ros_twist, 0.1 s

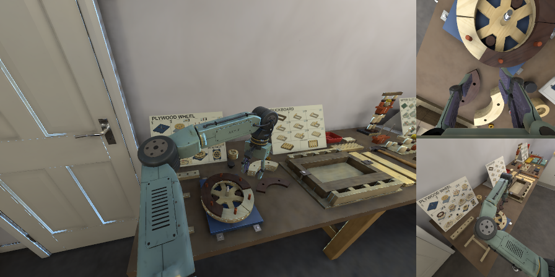R 648 -305 114, 0 0 -100, 82 57 0, 55. Base. Camera 245 -19 534, 85 -19 -49, -21 -98 0

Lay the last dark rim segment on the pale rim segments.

twist: {linear: {x: 0.033, y: -0.221, z: 0.001}, angular: {x: 0.01, y: -0.02, z: -0.98}}
gripper: {position: 0.055}
cmd_vel: {linear: {x: 0.000, y: 0.000}, angular: {z: 0.00}}
